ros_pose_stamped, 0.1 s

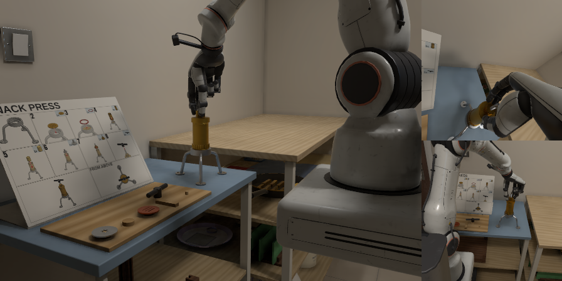R 600 -303 225, -1 0 -100, 68 -73 0, 36, tips 22 38 176, 34 95 178, 9 95 178, -14 57 93, -30 56 84. Base. Camera 14 710 324, 47 -87 -17, -88 -47 0
pose: {position: {x: 0.6000, y: -0.3031, z: 0.2246}, orientation: {x: 0.931, y: 0.364, z: -0.005, w: 0.000}}
gripper: {position: 0.0360}
thumb: {thumb_x: 0.0216, thumb_y: 0.0376, thumb_z: 0.1762}
index: {index_x: 0.0337, index_y: 0.0948, index_z: 0.1778}
middle: {middle_x: 0.0093, middle_y: 0.0949, middle_z: 0.1779}
ring: {ring_x: -0.0143, ring_y: 0.0572, ring_z: 0.0934}
little: {little_x: -0.0301, little_y: 0.0557, little_z: 0.0844}
base: {forward: 0.0000, left: 0.0000, turn_left: 0.000}

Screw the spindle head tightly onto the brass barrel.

pose: {position: {x: 0.5992, y: -0.3042, z: 0.2248}, orientation: {x: 0.900, y: 0.436, z: -0.001, w: 0.000}}
gripper: {position: 0.0361}
thumb: {thumb_x: 0.0217, thumb_y: 0.0374, thumb_z: 0.1762}
middle: {middle_x: 0.0093, middle_y: 0.0948, middle_z: 0.1779}
ring: {ring_x: -0.0144, ring_y: 0.0572, ring_z: 0.0935}
little: {little_x: -0.0300, little_y: 0.0561, little_z: 0.0837}
base: {forward: 0.0001, left: -0.0001, turn_left: 0.000}
